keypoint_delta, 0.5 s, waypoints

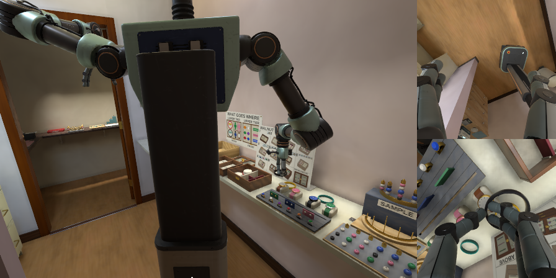R 369 466 948, -1 100 -6, 15 7 99, 2, tips 0 -9 145, 12 10 146, -12 9 146. L -541 -43 1007, 0 100 0, 100 0 -4, 126, tips 0 75 145, 12 -74 147, -12 -74 147. Base. Camera 569, -1 26 97, 100 5 0

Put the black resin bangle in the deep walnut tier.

R326497619505496479499499470t500512494i500492497m500492497 L499500500501500500501500500 B500500500
